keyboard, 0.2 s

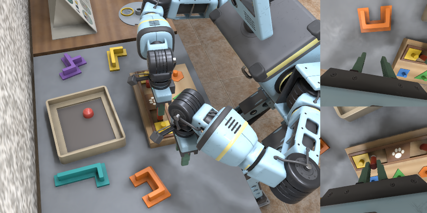R 1 936 813, 0 100 -1, -24 1 97, 19. L 65 905 613, -1 100 0, -24 -1 97, 44. Base. Camera 1022, 0 75 66, 100 0 0

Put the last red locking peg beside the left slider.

R> a1 f4 x6
